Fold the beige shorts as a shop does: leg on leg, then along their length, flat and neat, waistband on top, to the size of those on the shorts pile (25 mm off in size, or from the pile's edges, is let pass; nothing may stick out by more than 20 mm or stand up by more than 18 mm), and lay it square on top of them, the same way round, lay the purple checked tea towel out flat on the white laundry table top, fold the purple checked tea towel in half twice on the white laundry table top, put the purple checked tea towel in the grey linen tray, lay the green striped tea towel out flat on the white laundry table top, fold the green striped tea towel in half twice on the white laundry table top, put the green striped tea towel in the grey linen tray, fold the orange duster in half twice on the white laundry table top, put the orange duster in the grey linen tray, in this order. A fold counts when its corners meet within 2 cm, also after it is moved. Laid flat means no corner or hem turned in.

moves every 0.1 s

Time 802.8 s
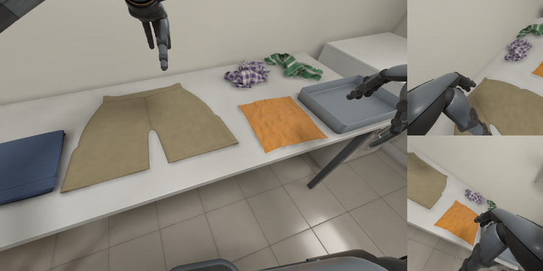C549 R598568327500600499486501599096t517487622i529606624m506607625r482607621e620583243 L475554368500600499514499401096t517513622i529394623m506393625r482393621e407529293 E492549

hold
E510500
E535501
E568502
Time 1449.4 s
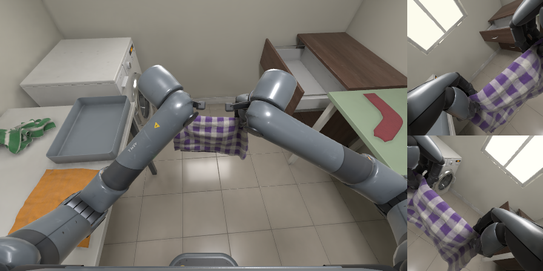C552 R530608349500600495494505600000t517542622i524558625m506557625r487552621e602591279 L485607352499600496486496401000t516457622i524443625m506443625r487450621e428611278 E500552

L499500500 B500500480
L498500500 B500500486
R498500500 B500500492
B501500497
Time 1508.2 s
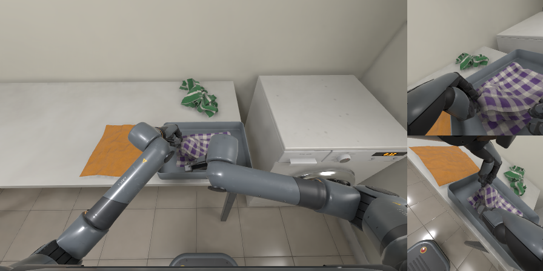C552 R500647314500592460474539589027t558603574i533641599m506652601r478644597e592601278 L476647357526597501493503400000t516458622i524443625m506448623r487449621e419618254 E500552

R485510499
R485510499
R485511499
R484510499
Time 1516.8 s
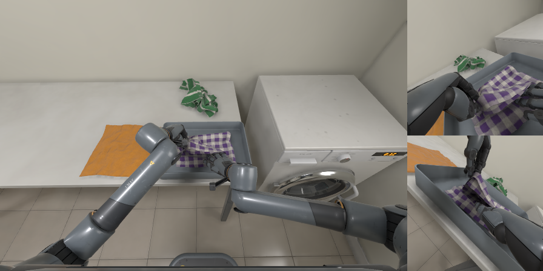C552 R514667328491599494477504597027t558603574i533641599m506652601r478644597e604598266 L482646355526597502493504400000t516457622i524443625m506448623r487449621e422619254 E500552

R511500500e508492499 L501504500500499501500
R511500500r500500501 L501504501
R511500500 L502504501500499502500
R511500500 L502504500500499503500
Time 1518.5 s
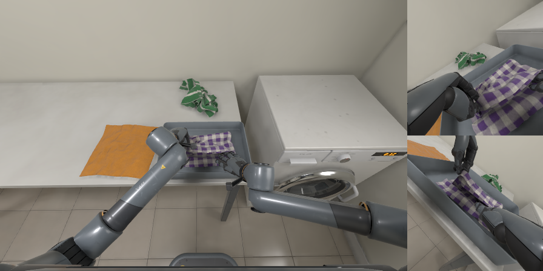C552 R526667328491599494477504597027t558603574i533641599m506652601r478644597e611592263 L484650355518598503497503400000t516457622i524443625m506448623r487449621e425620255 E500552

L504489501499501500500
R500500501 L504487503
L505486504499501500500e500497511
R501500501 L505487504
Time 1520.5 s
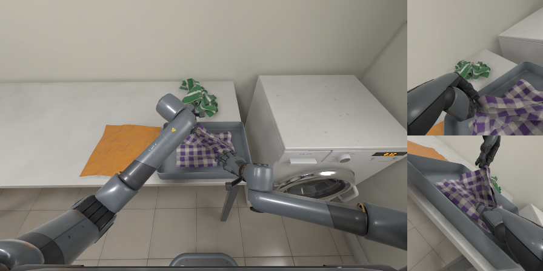C552 R526668330490599497477500597027t558603574i533641599m506652601r478644597e610593262 L490639376517599500495500400000t516457622i524443625m506448623r487449621e433613277 E500552

R500500500 L500501503
hold
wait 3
L502498500
L503495501
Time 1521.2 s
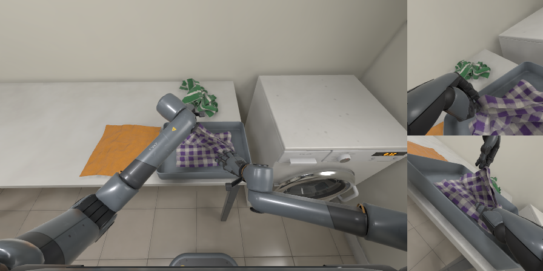C552 R526668330490599498477500597027t558603574i533641599m506652601r478644597e610594262 L490639377517598500495501400000t516457622i524443625m506448623r487449621e434613278 E500552

L505492502
L506491503
L507491503
L508491504
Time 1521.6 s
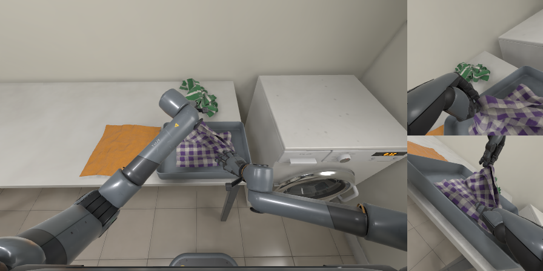C552 R526668330490599498477500597027t558603574i533641599m506652601r478644597e610594262 L493636378517599500495500400000t516457622i524443625m506448623r487449621e435612280 E500552

L508491504
L508492504
L509492505e501493510
L508493505e498491511
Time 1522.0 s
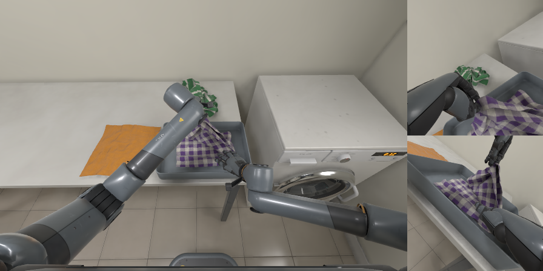C552 R526668330490599498477500597027t558603574i533641599m506652601r478644597e610594262 L496632379517598500495500400000t516457622i524443625m506448623r487449621e437609284 E500552

L507494505e498492510
L507495504e499493509
L505496504
L503497502
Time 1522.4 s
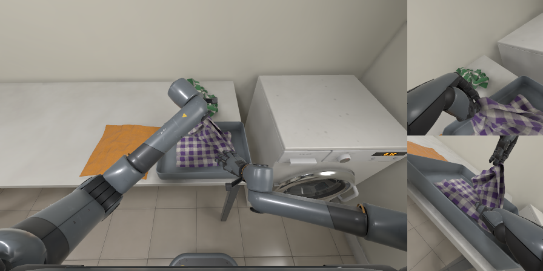C552 R526668330490599498477500597027t558603574i533641599m506652601r478644597e610594262 L500630382517599500495500400000t516457622i524443625m506448623r487449621e437606287 E500552

L502498501
hold
hold
L498502500
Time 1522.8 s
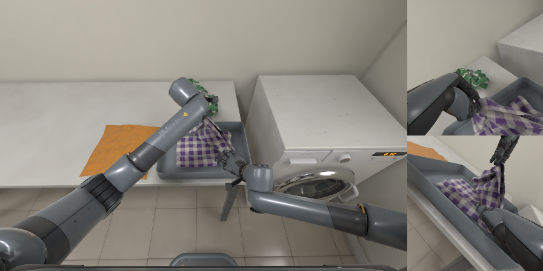C552 R526668330490599498477500597027t558603574i533641599m506652601r478644597e610594262 L500630382517599500495500400000t516457622i524443625m506448623r487449621e437606288 E500552

L495504501
L492506501
L491507501499500499500
L491508501
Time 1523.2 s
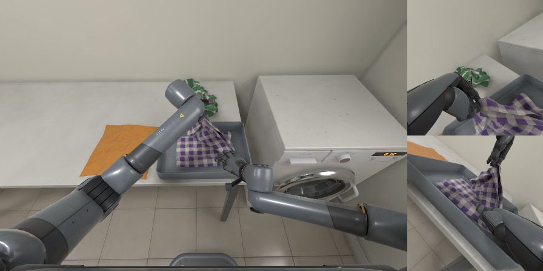C552 R526668330490599498477500597027t558603574i533641599m506652601r478644597e610594262 L497632382518598499495500400000t516457622i524443625m506448623r487449621e436607287 E500552

L491508501
L492508500
L492509500
L492509500
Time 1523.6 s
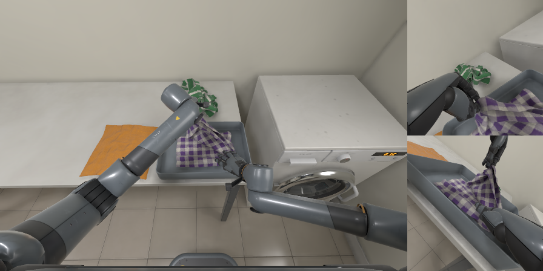C552 R526668330490599498477500597027t558603574i533641599m506652601r478644597e610594262 L494636383518598499495499400000t516457622i524443625m506448623r487449621e434608285 E500552

L492508499
L492509498
L493509498
L493509497
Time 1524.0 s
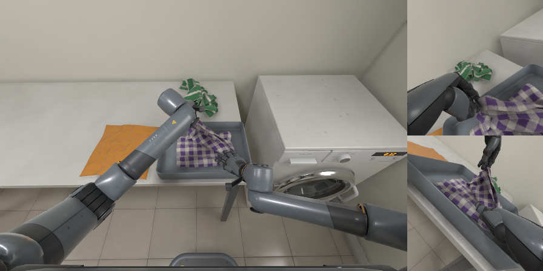C552 R526668330490599498477500597027t558603574i533641599m506652601r478644597e610594262 L490640382518598499495500400000t516457622i524443625m506448623r487449621e432609283 E500552

L493509496
L494508496
L495507497
L496506497
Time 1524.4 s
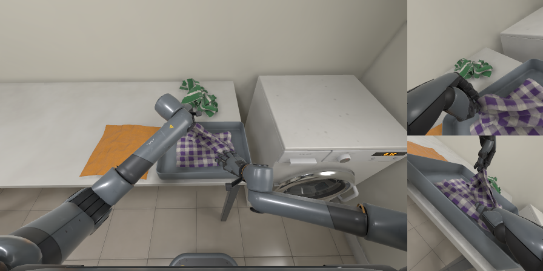C552 R526668330490599498477500597027t558603574i533641599m506652601r478644597e610594262 L488644380518598499495500400000t516457622i524443625m506448623r487449621e430610280 E500552

L497504498
L499502499
hold
hold
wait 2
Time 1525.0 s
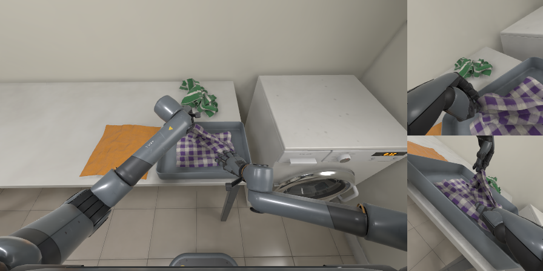C552 R526668330490599498477500597027t558603574i533641599m506652601r478644597e610594262 L487645380518598499495500400000t516457622i524443625m506448623r487449621e430611280 E500552

R499496495498500500500 L502494499t504480491i499516494m500504498
R499491490496500500500 L505487497t505478490i499517493
R499485487495500499500 L507480495
R499482485494499498500 L508475493501500501500t505478490i499517493m500504498r500501500
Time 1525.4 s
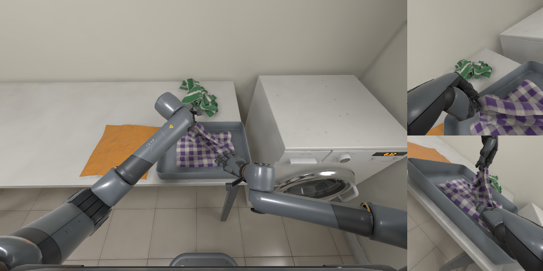C552 R525665326490599493477505597027t558603574i533641599m506652601r478644597e612591262 L489640379518598499495500400000t515457622i524443625m506448623r487449621e430610280 E500552

R500480485495499499500e508485505 L507472492502500500500
R501480487497500499500 L505473492502502497500t505478489i499518492m500505498e494499500
R503480489497500499500 L503473492502503496500
R504481490 L503472491502502497500
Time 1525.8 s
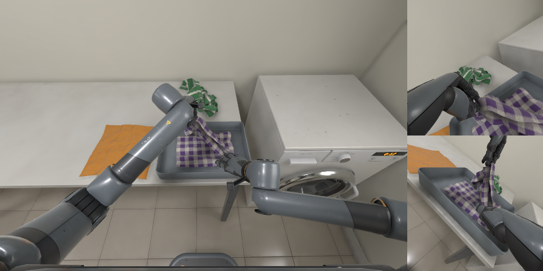C552 R526656321492599487476511597027t558603574i533641599m506652601r478644597e615585263 L491628375521598502493503400000t515456622i524443625m506448623r487450621e429610280 E500552

R505481492498499500500 L503471491502502497500
R506482494498500500500 L503472492503503496500
R507482496499500499500 L501472493503503496500
R508482498 L500472493503502495500
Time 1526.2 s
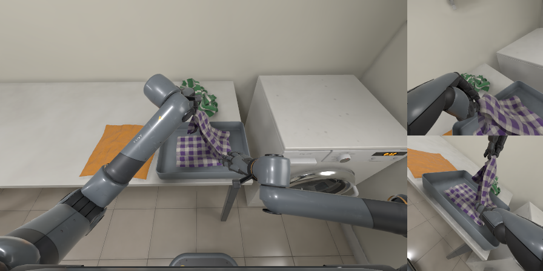C552 R529648318493599485476513596027t558603574i533641599m506652601r478644597e619579262 L492615372526596505490508401000t515456622i524443625m506448623r487450621e427610280 E500552

R509483500501499499500 L499472493504501494500
R512484500503499498500 L499472493504500494500
R515484500504499498500 L499472494504500493500
R514485499504498499500e507491483 L499473494504501493500
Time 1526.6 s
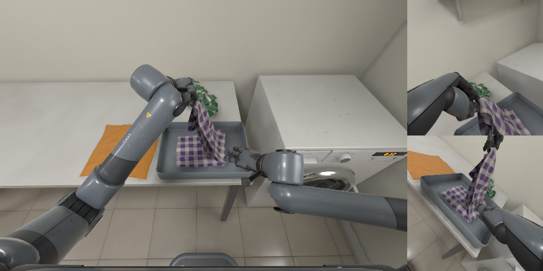C552 R534640318495599489475509596027t558603574i533641599m506652601r478644597e623571259 L492602369536593511490515402000t515456622i524443625m506448623r487450621e426610279 E500552

R501488499504496500500e496532470 L499480495503501495500
R502491500503498500500e480569449 L498485497503500496500
R516494501501502498500e469572440 L498488498502500497500
R519495501501502498500e464556449 L499489497502500497500
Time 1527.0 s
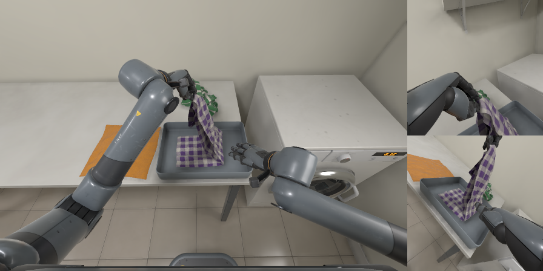C552 R538636318496600493473506596027t558603574i533641599m506652601r478644597e616592239 L492595368542590514491520402000t515456622i524443625m506448623r487450621e426611278 E500552

R515495500502501498500e460546461 L499489498502500497500
R515494501e444550462 L498486498502500496500
R517491502502500498500e423552464 L497483497502501496500
R518490502503500498500e411543473 L497481496503501495500
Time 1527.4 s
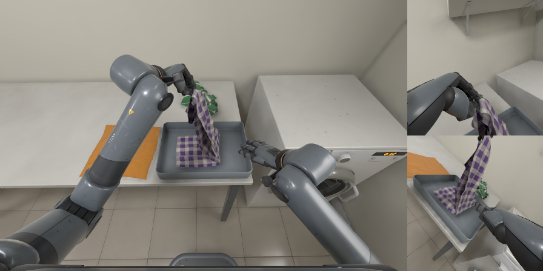C552 R545633318497600495474504597027t558603574i533641599m506652601r478644597e591614222 L491588366547587517491523403000t515456621i524443625m506448623r487450621e426611278 E500552

R520490502503500498500e413530487 L496479496504500495500
R521491502503499498500e423519500 L496480497503500495500
R517492502502499498500e444509507 L498484498502500496500
R511494502e465504509 L499489499502500497500
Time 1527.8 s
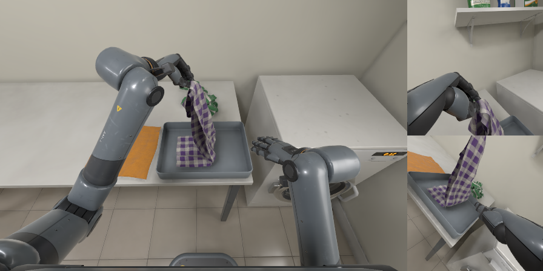C552 R555629319499600499474501596027t558603574i533641599m506652601r478644597e559623220 L490580365553582521493528404000t515456621i524443625m506448623r487450621e426611278 E500552

R506497502501500499500e484501506 L499494499
L500498499
hold
hold
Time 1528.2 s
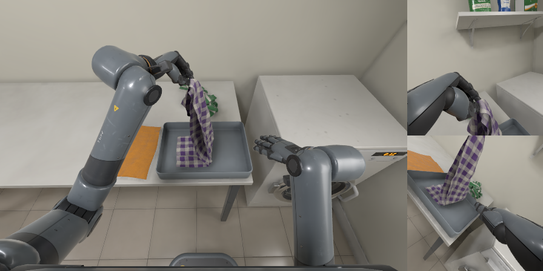C552 R556629319499600500474500596027t558603574i533641599m506652601r478644597e555623221 L490578365554581522494530405000t515456621i524443625m506448623r487450621e426611278 E500552

hold
Ri500501499
Rt507496502i500498502m500499501
Rt521475515i498487512m500491509r500497503
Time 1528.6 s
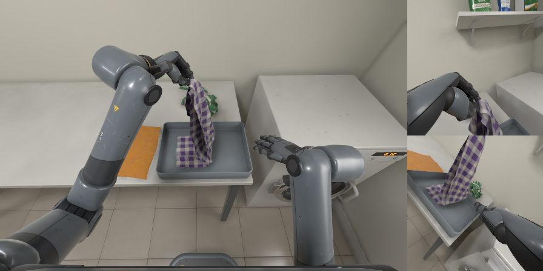C552 R556629319500600500474500596027t559603574i533641599m506652602r478644597e555623221 L490578365554582522494529405000t515456621i524443625m506448623r487450621e426611278 E500552

Rt519445534i498479517m500478517r501487512
Rt492419546i497471520m500467519r502478516
Rt447407536i498480512m500468514r503470519
Rt445432519i499487507m500478508r502482510
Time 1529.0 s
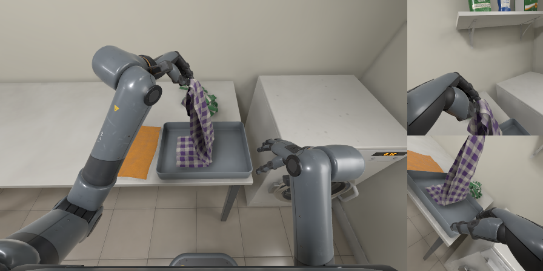C552 R556629319500600500474500596074t562527620i530614620m506621622r480623614e555623221 L490578365554582522494529405000t515456621i524443625m506448623r487450621e426611278 E500552

Rt459466503i499492503m500486503r501486506
Rt485484497m500493501r501492503
Rt491493498
hold
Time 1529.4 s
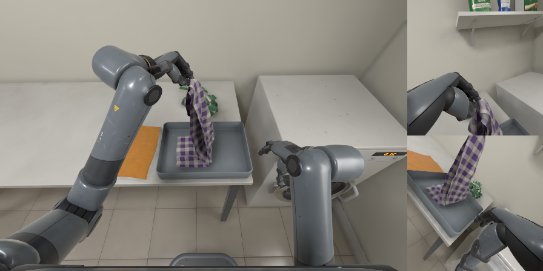C552 R556629319500600500474500596096t522489623i529606623m506607625r482608620e555623221 L490578365554582522494529405000t515456621i524443625m506448623r487450621e426611278 E500552

R500498500 L500498500
R500494500e500495501 L500494500e497494500
R500489500e500488500 L500489500e497488499
R500484500e499482499 L500484500e499483499
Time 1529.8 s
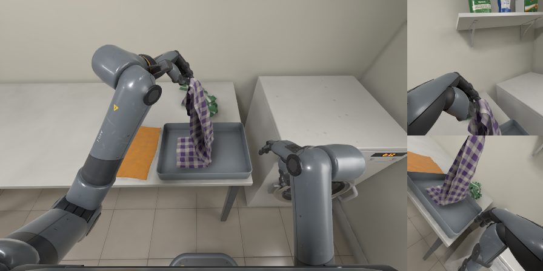C552 R556628319500600500474500596096t518487622i529606623m506607625r482607621e555623221 L490578365554582522494529405000t515456621i524443625m506448623r487450621e425610278 E500552

R500480499e500480500 L500479499e500480500
R500475499e501480503 L500475499e500478502
R500474500e501481504 L500474500e500478503
R500478500e500480502 L500477500e500479502
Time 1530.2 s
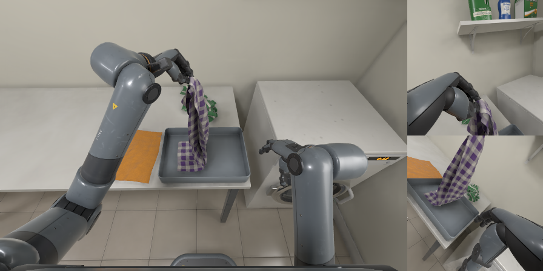C552 R556627319500600500474500596096t517487622i529606623m506607625r482607621e555623222 L490577365554581522494530405000t515456621i524443625m506448623r487450621e425610279 E500552

R500480500e500480500 L500480500e500480500
R500481500e500480499 L500482500e500481498
R500481500e500480500 L500481500e500481499
R500480500e500480500 L500479500e500480500
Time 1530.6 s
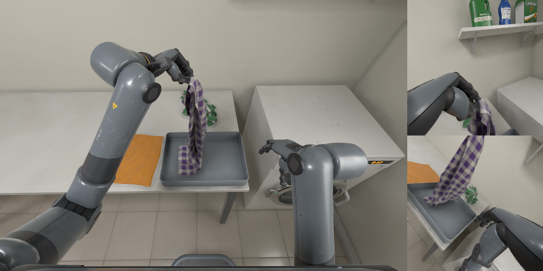C552 R556627319500600500474500596096t517487622i529606623m506607625r482607621e555623222 L490577365554582522494529405000t515456621i524443625m506448623r487450621e425610279 E500552

R500478500e500480501 L500478500e500479500
R500480500e500479500 L500480500e500480499
R500481500e500480499 L500481499e500481499
R500480500e500480500 L500480499e500480499
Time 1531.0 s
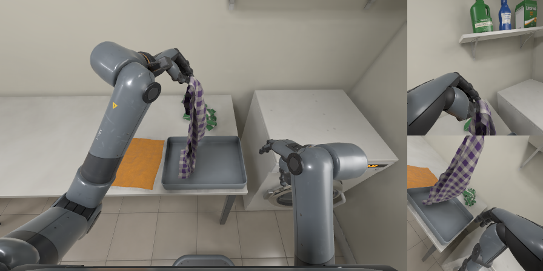C552 R556627319500600500474500596096t517487622i529606623m506607625r482607621e555623222 L490577365554582521494529405000t515456621i524443625m506448623r487450621e425610279 E500552

R500480500e500480500 L500480500e500480499
R500479500e500480500 L500479500e500480500
R500481499e500480499 L500481500e500480499
R500480500e500480499 L500480500e500480499
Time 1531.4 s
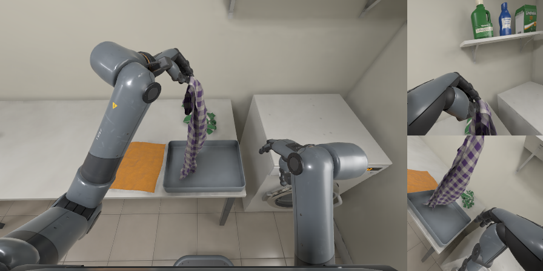C552 R556627319500600500474500596096t517487622i529606623m506607625r482607621e555623222 L490577365554582521494529405000t515456621i524443625m506448623r487450621e425610279 E500552

R500479500e500479500 L500479500e500480500
R500480500e500479499 L500480500e500480499
R500484499e499479497 L500483500e499481497
R500489499e499481496 L500488499e499485496
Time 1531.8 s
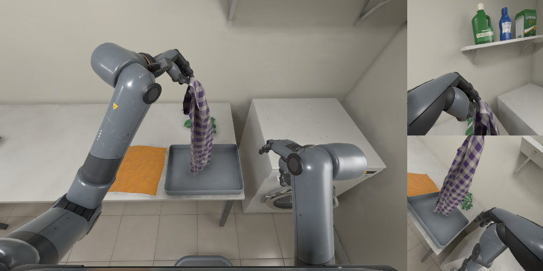C552 R556627319500600500474500596096t517487622i529606623m506607625r482607621e555623222 L490578365554582521493529405000t515456621i524443625m506448623r487450621e425610279 E500552

R500493500e499489498 L500493499e500492497
hold
hold
hold
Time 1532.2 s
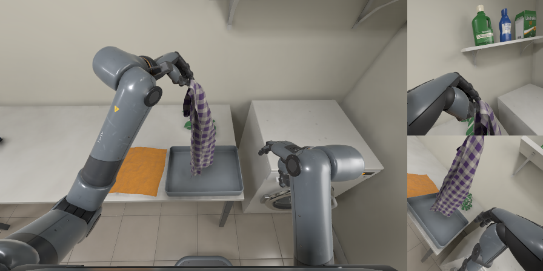C552 R556629320500600500474500596096t517487622i529606623m506607625r482607621e554623221 L490579365554582522494529405000t515456621i524443625m506448623r487450621e425611278 E500552

hold
hold
hold
hold
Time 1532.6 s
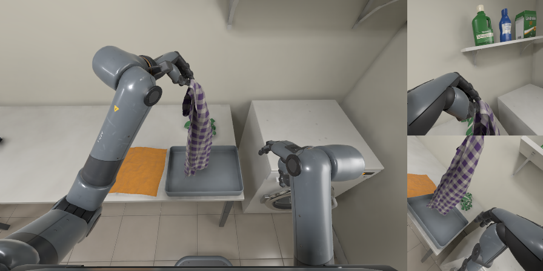C552 R556628320500600500474500596096t517487622i529606623m506607625r482607621e554623221 L490579365554582522494529405000t515456621i524443625m506448623r487450621e425611278 E500552

hold
R500500500
hold
hold
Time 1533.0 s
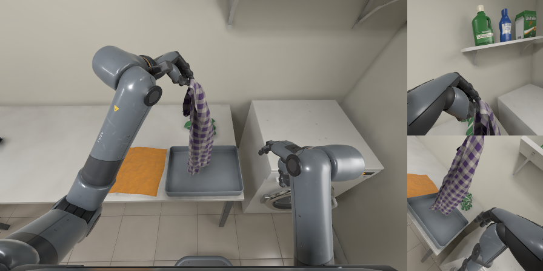C552 R556628320500600500474500596096t517487622i529606623m506607625r482607621e554623221 L490579365554582521494529405000t515456621i524443625m506448623r487450621e425611278 E500552

hold
hold
hold
hold
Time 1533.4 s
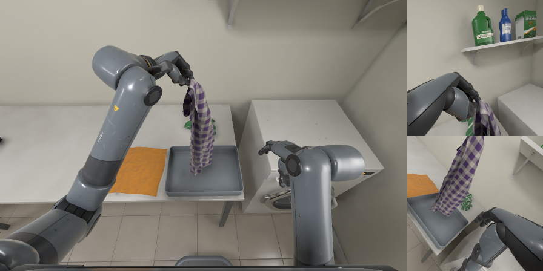C552 R556628320500600500474500596096t517487622i529606623m506607625r482607621e554623221 L490578365554582522494529405000t515456621i524443625m506448623r487450621e425611278 E500552

hold
hold
hold
hold
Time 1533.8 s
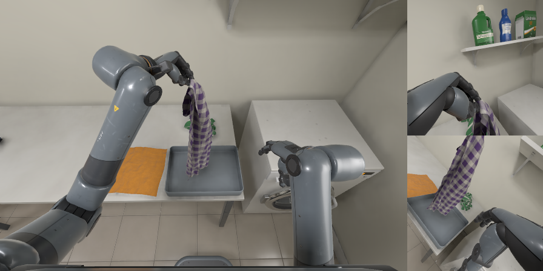C552 R556628320500600500474500596096t517487622i529606623m506607625r482607621e554623221 L490578365554582522494529405000t515456621i524443625m506448623r487450621e425611278 E500552

hold
hold
hold
hold
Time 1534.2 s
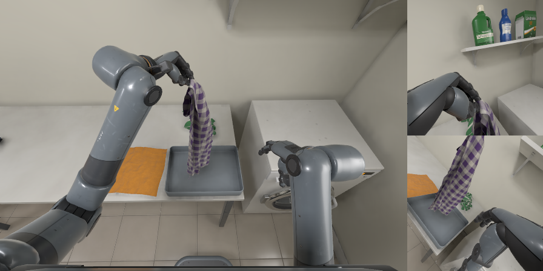C552 R556628320500600500474500596096t517487622i529606623m506607625r482607621e554623221 L490578365554582522494529405000t515456621i524443625m506448623r487450621e425611278 E500552

hold
hold
hold
hold
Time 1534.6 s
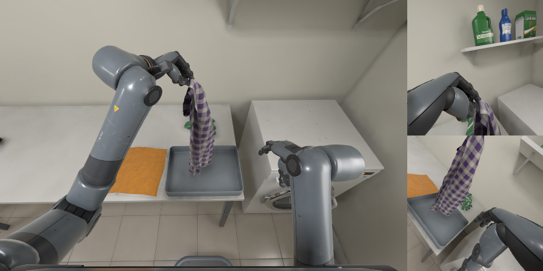C552 R556628320500600500474500596096t517487622i529606623m506607625r482607621e554623221 L490578365554582522494529405000t515456621i524443625m506448623r487450621e425611278 E500552

hold
hold
hold
hold
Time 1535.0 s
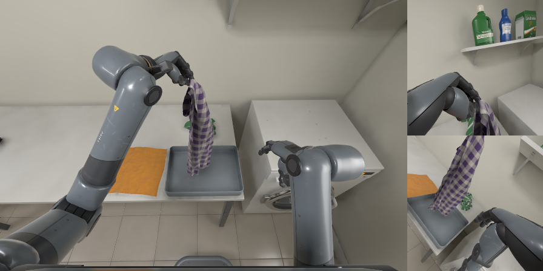C552 R556628320500600500474500596096t517487622i529606623m506607625r482607621e554623221 L490578365554582522494529405000t515456621i524443625m506448623r487450621e425611278 E500552

hold
hold
hold
hold
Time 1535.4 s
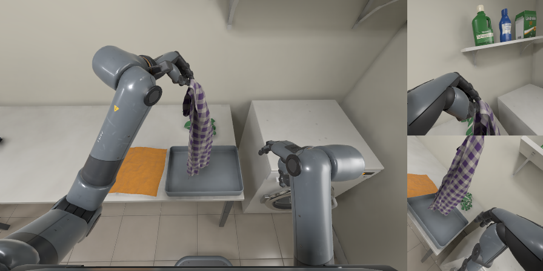C552 R556628320500600500474500596096t517487622i529606623m506607625r482607621e554623221 L490578365554582522494529405000t515456621i524443625m506448623r487450621e425611278 E500552

hold
hold
hold
hold
